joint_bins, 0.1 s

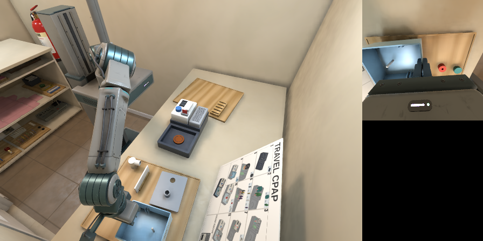R joints 32 67 -35 60 37 63 16, 507 -500 74, 1 0 -100, -99 -14 -1, 2. Torso joints 536. Base. Camera 749 -572 679, -32 63 -71, 90 43 -2

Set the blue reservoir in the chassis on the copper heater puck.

124 121 130 136 124 126 115 0 128 128 128 128
